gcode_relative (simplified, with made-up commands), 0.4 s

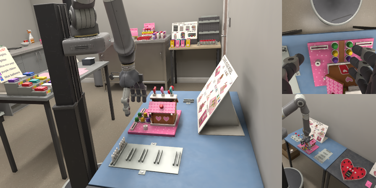R 301 -242 123, 3 7 -100, 34 94 8, 109, tips 0 -71 176, 30 61 178, 0 61 178, -30 62 178. Base. Camera 410 -1261 546, -6 94 -34, 100 4 -9

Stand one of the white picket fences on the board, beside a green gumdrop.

G91 G1 X-4.3 Y-35.1 Z0.9 A-0.1 B0.2 C-16.0 S77.6
M100 (thumb) 0.0 11.3 0.5
M100 (index) 0.0 -13.7 0.1
M100 (middle) 0.0 -14.3 0.1
M100 (ring) 0.0 -13.7 0.1
